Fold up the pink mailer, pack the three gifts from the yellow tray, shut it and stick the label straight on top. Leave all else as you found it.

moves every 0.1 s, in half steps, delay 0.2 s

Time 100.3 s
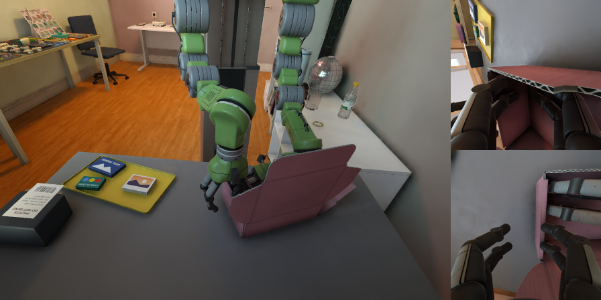C535 R505612354500600500594500533050t518467647i518533646m482533647r482467647e484559427 L515628373424563484563577511023t519520647i518480647m482481647r482518647e565580459

R498538501
R498542501i500503503 Lr500539500
R500540503i500506504m500507503 Lm500474503
R501538504i500510504m500510503 L494524505
Ri500514504m500513504
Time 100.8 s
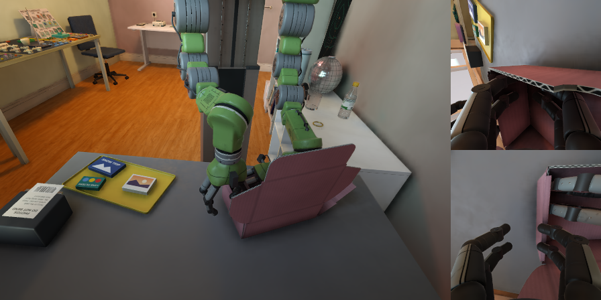C535 R505615353501600499594499533043t518467647i518526644m482526644r482467647e484560427 L515628373425564484563577511023t518520647i518480647m482480647r482520648e565580459

Ri500516504m500514504 Lr500537500
Ri500518504m500516504
Ri500519503m500517504 Lr500536500
Ri500520503m500518504
Ri500522503m500519504
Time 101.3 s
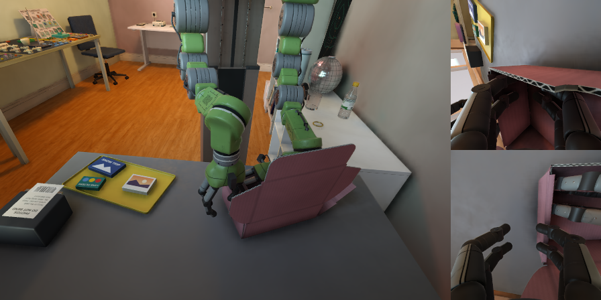C535 R504615353502600499594498533042t518467647i518525645m482526645r482467647e483560427 L515628373425564484563577511023t518520647i518480647m482481647r482520648e565580459

Ri500523503m500520504 Lm500474503r500535500
Ri500524502m500521503
R509532508i500525502m500521503
R509518508i500525501m500522503 Lr500534500
R510502507i500526501m500522503 Lm500474503
